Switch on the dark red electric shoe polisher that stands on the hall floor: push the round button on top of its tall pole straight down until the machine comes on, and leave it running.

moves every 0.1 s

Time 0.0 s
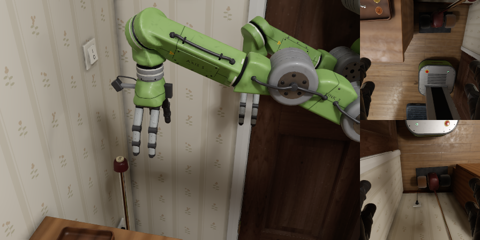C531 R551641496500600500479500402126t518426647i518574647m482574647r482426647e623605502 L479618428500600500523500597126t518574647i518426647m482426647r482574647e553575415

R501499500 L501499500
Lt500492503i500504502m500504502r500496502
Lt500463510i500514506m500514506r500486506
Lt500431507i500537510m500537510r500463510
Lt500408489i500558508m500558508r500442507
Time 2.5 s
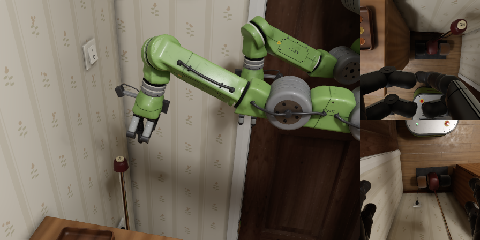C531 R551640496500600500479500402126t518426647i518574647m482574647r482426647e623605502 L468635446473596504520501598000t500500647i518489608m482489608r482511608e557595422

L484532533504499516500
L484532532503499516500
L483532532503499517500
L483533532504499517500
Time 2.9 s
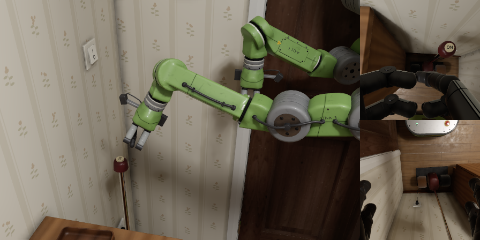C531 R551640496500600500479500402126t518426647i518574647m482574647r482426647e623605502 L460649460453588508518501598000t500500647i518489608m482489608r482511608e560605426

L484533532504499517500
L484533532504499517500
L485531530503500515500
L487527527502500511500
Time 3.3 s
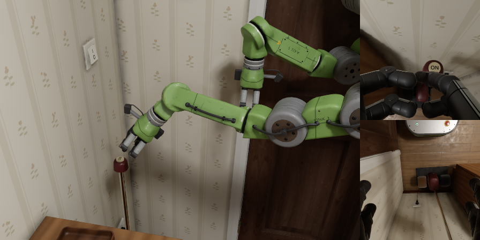C531 R551640496500600500479500402126t518426647i518574647m482574647r482426647e623605502 L452663474435575510516501599000t500500647i518489608m482489608r482511608e561612431

L490520521502500507500
L492514516
L496508509
L499502503
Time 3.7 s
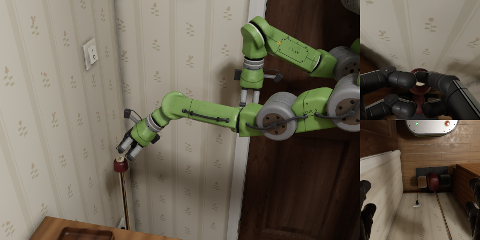C531 R551641496500600500479500402126t518426647i518574647m482574647r482426647e623605502 L448669481431571511516500599000t500500647i518489608m482489608r482511608e557610435

hold
hold
hold
hold
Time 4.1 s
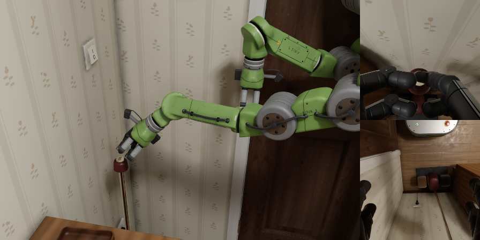C531 R551641496500600500478500402126t518426647i518574647m482574647r482426647e623605502 L448669481430571512516500599000t500500647i518489608m482489608r482511608e557610435

hold
L501498499
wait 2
L501499499
hold
L500500499
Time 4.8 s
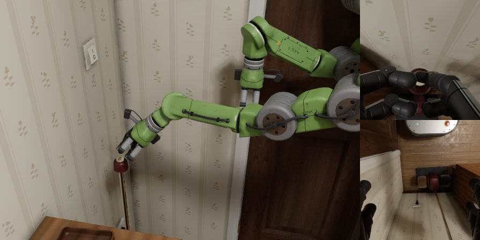C531 R551641496500600500479500402126t518426647i518574647m482574647r482426647e623605502 L448669481430571512516500599000t500500647i518489608m482489608r482511608e557610435

L499502500
L499503500
L500503500
L500502500
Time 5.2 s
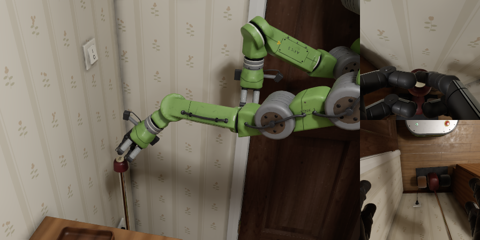C531 R551641496500600500479500402126t518426647i518574647m482574647r482426647e623605502 L448671481430571512516500599000t500500647i518489608m482489608r482511608e556610436

L500503500
L500504500
L500504500
L501504500
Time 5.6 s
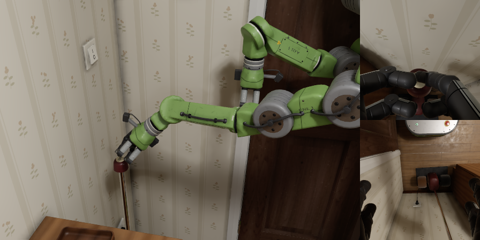C531 R551641496500600500479500402126t518426647i518574647m482574647r482426647e623605502 L447673482430571512516500599000t500500647i518489608m482489608r482511608e555609436

L501505499
L501505499
L501505499
L502506499
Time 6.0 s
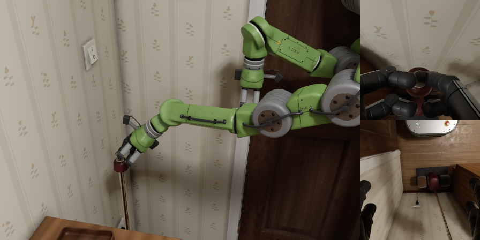C531 R551640496500600500479500402126t518426647i518574647m482574647r482426647e623605502 L447675482430571512516500599000t501499647i518489608m482489608r482511608e555609436

L502506499
L501508499
L501510498t499502501
L501499498
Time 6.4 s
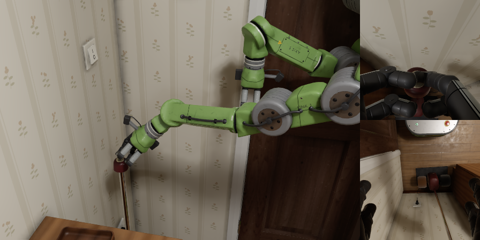C531 R551640496500600500478500402126t518426647i518574647m482574647r482426647e623605502 L447675482430570512517500599000t501497646i518489608m482489608r482511608e554608437

L501499497t498504502
L500500498500500500500t498504501
hold
Lt499504501
